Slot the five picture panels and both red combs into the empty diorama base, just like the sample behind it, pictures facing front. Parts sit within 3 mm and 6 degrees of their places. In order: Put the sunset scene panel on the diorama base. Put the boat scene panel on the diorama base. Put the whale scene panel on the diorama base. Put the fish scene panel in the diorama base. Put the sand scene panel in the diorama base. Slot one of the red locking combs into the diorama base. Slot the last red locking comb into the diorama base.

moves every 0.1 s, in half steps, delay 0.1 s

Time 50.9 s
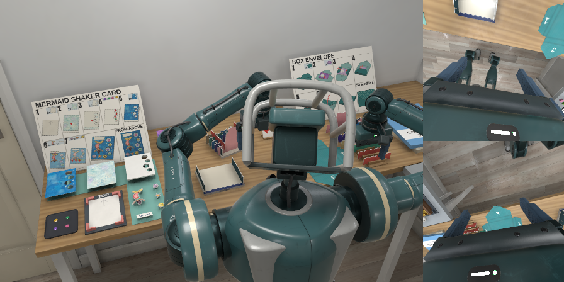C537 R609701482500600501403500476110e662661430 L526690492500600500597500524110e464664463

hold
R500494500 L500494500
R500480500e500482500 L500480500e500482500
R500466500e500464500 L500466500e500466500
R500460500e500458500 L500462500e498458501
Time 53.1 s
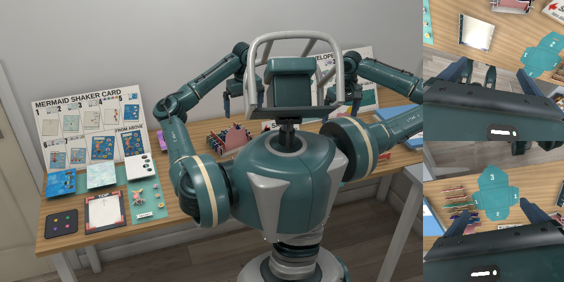C537 R599692535500600500408500462110e659653492 L515682533500600499592500539110e458656494

B527489515
B514494508
hold
hold
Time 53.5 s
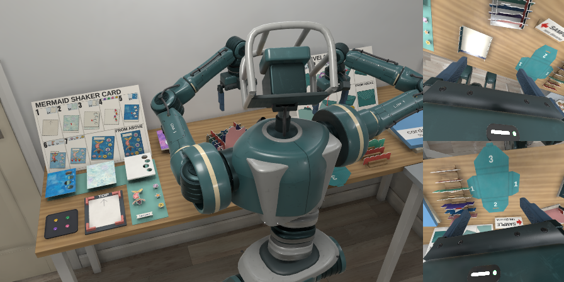C537 R596692545500600500409500459110e657653504 L512682541500600499591500541110e456656500

hold
hold
hold
hold
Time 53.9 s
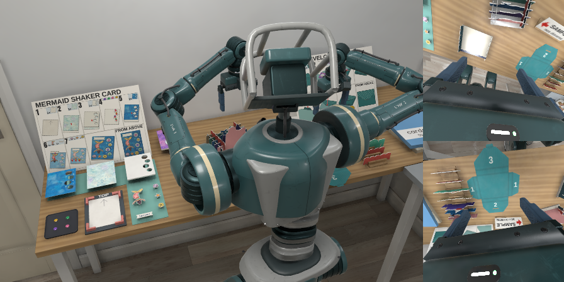C537 R596692545500600500409500459110e657653503 L512682540500600500591500541110e456656500

R501500502500500500460 L499500498
R505504509500496500460e501496497 L492500493500498500500
R514510520500490500460e500490493 L480500486500496500500e472490488
R528516539500478500460e500490496 L461500472500494500500e448478475
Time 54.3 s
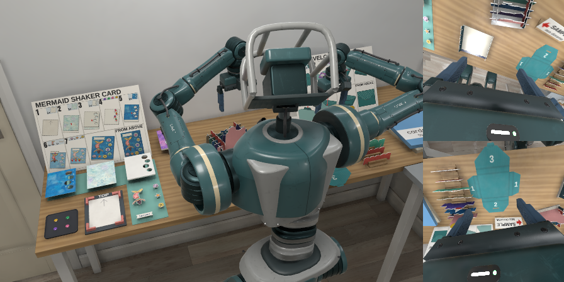C537 R597693547500600500410500456088e657652503 L510682538500600500590500543110e454655499

R539522556500466500460e500506504 L444498459500490500500e430470460
R546526566500454500460e499524514 L430498448500484500500e416460443
R548530570500446500460e497522518 L422500441500480500500e412452429
R548530567500446500460e493498516 L418500439500478500500e418452418
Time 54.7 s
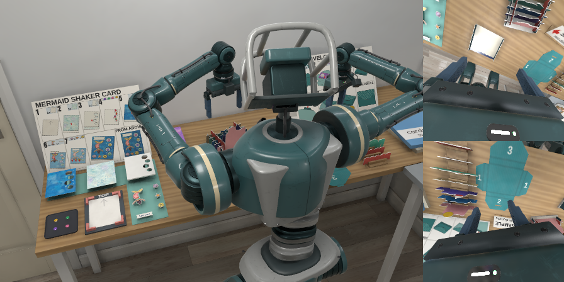C537 R606699561499600500429499429052e657655505 L496682528500600500585500552110e436647487

R546528566502446499468e488486516 L415500438497478499500e425472419
R542524564502444499500e487488521 L417498437497476499500
R542524564502442499500 L415500438498474501500
R543526565502444499500 L415500438500474500500
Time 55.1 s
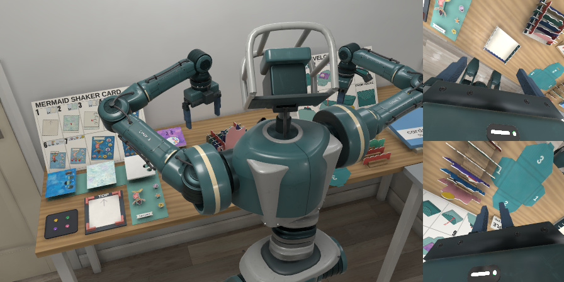C537 R616705575499600499465499406020e654652510 L478682514500600500574500567110e420644469

R543526565502444499500 L417500437500474500500
R545526569502444499500 L415498438498474501500
R545526573503446501500 L416498440498474501500
R544530572503450501500 L416500440500474500500
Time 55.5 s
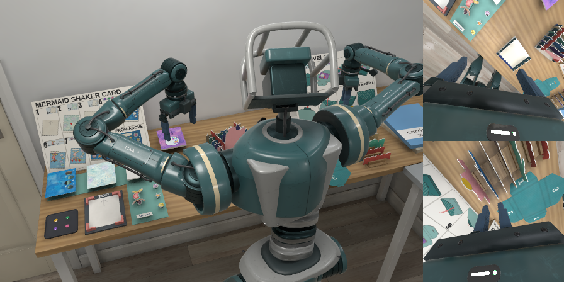C537 R626711589500600499505499400020e647646518 L459682500500600500559500580110e409649449

R538532561503458501500 L418500439500474500500
R524528541502472499500 L417500437498476501500
R513522522502484499500 L415500438498476501500
R503512510 L415500438498478501500
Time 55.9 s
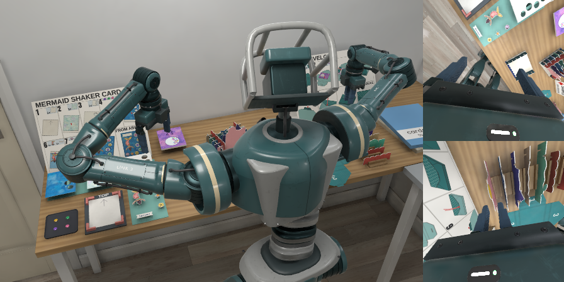C537 R633717599500600500528500404020e641647526 L441682487500600500543500590110e405655427

L418500439498480501500
L429500446500484500500
R500500500 L440498456500488500500e512510437
L456498468498492501500e512496453
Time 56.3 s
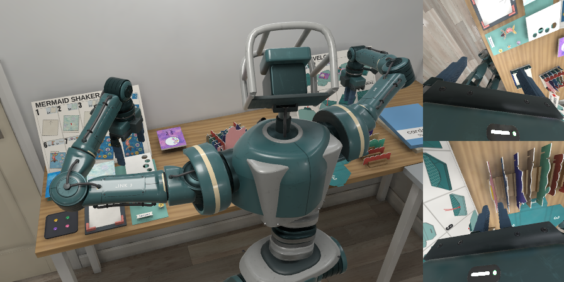C537 R633717599500600500528500404020e641647526 L425682475501600500532500595110e407660410

L472498479499494503500e508498470
L485500490e504500486
L494502497
L500500500500500500500
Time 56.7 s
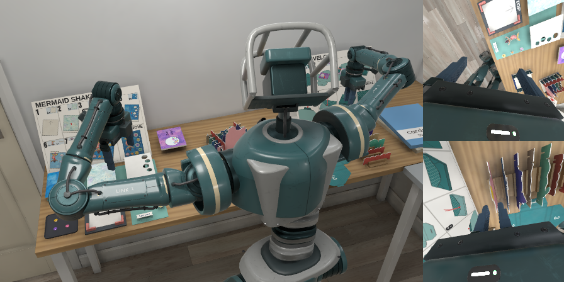C537 R633717599500600500528500404020e641647526 L421682472500600500529500596110e408660406

L500500500
L500500500
R502506499
R502514499
R502530496498500501500
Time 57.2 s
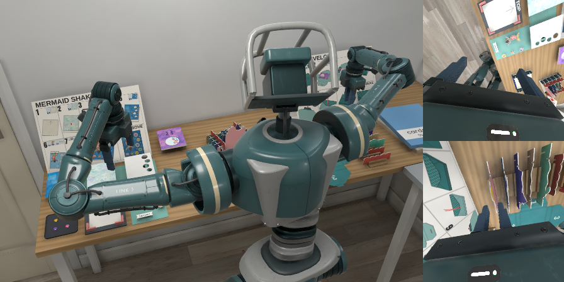C537 R633718599500600500528500404020e641647526 L421682472500600500529500596110e408660406

R502544496
R503554498
R500554500
R500544500
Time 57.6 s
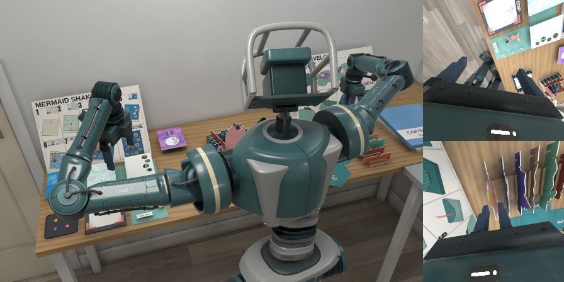C537 R633728598500600499528499404020e640651528 L421682472500600500529500596110e408660406

R500530500
R500516500
hold
hold
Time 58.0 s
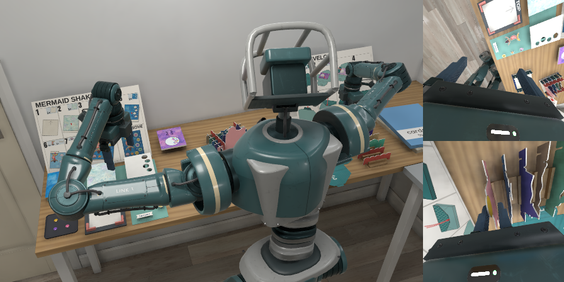C537 R633734598500600500528500404020e640652529 L421682472500600500529500596110e408660406

R500500500500500500480
hold
hold
hold
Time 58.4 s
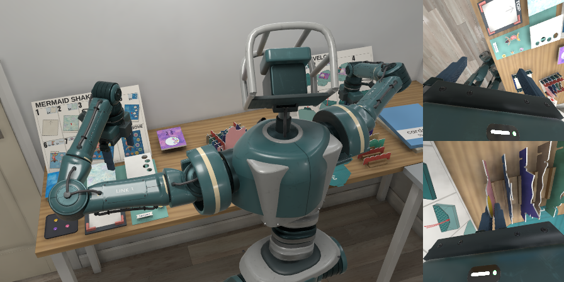C537 R633734598500600500528500404002e640652529 L421682472500600500529500596110e408660406

R500496500
R500488500
R500476500
R500458500
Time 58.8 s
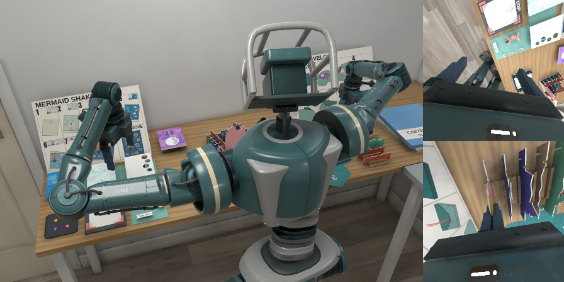C537 R633731598500600500528500404002e640651528 L421682472500600500529500596110e408660406

R500438500
R500420500
R500414500
R499418498
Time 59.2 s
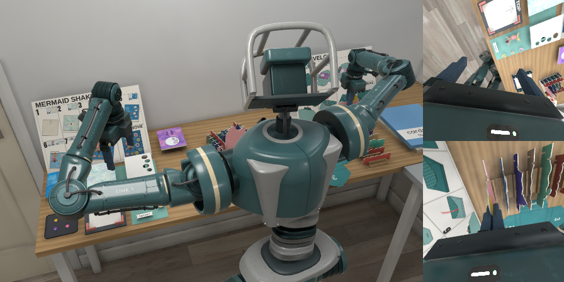C537 R633715599500600500528500404002e641647525 L421682472500600500529500596110e408660406

R499434498
R500454500
R500474500
hold
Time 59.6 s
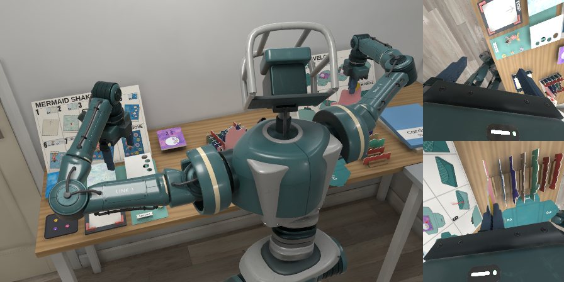C537 R633704598500600500528500404002e641643524 L421682472500600500529500596110e408660406

hold
hold
R498488501
R492478498
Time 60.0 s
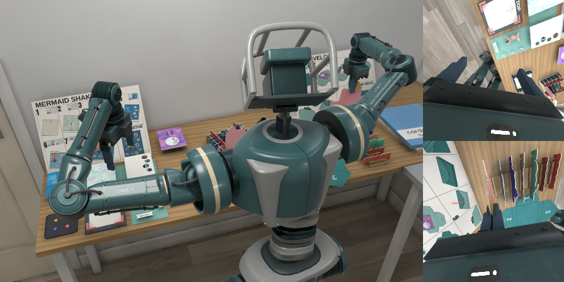C537 R633703598500600500528500404002e641643524 L421682472500600500529500596110e408660406

R469472486
R445472474
R424482465
R410494460e502482487
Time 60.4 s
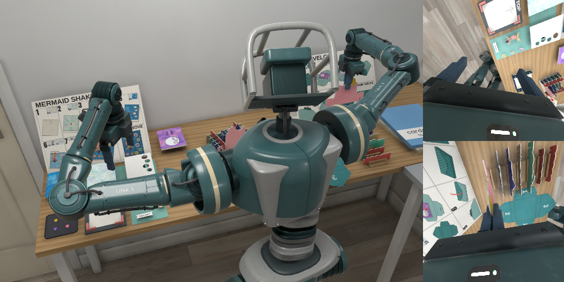C537 R622698593500600500528500404002e642640521 L421682472500600500529500596110e408660406

R403500457e497480490
R403500457
R403500457
R403500457
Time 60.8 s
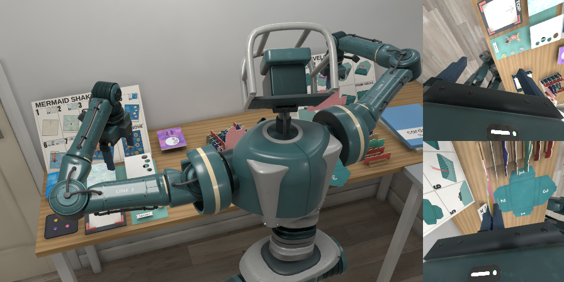C537 R601698584500600500528500404002e640636520 L421682472500600500529500596110e408660406

R403500457
R403500457
R401500458
R401500458
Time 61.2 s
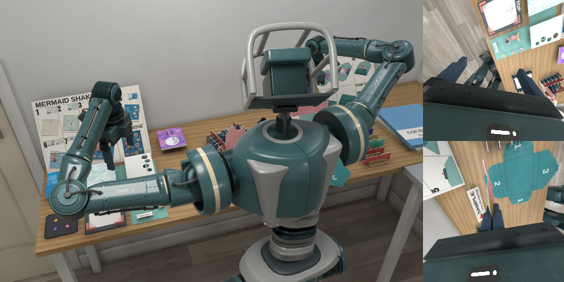C537 R580698574500600500528500404002e633629523 L421682472500600500529500596110e408660406

R403500457501498502500
R403498457
R403500457e441476523
R400500456498498501500e445496532
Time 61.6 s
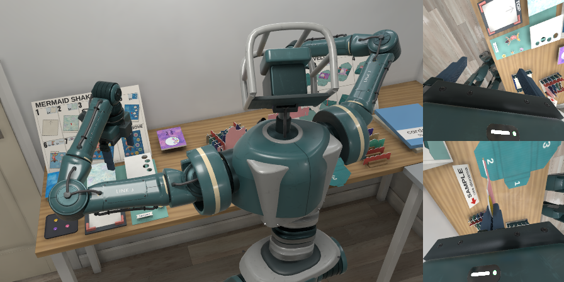C537 R559698565500600500529500404002e621623527 L421682472500600500529500596110e408660406

R400500456e450516541
R403500457e443516538
R403500457e434512534
R404500459e429508530
